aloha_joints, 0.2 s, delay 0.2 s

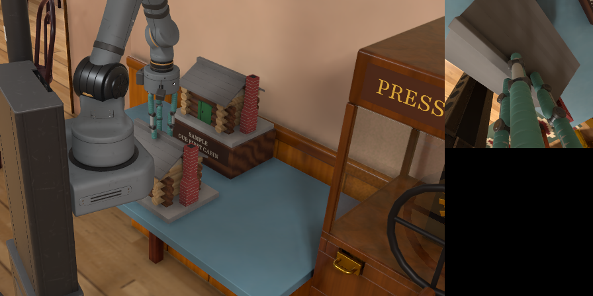R joints -70 39 22 137 -7 24 -80, 334 277 194, 0 0 -100, 96 27 0, 37. Torso joints 864. Base. Camera -308 -1050 997, 47 73 -50, 86 -51 7
[-1.222, 0.686, 0.383, 2.393, -0.120, 0.425, -1.399, 0.29, 0.864, 0.000, 0.000, 0.000]

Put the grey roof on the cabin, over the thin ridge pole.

[-1.196, 0.655, 0.228, 2.388, -0.166, 0.612, -1.448, 0.62, 0.864, 0.000, 0.000, 0.000]
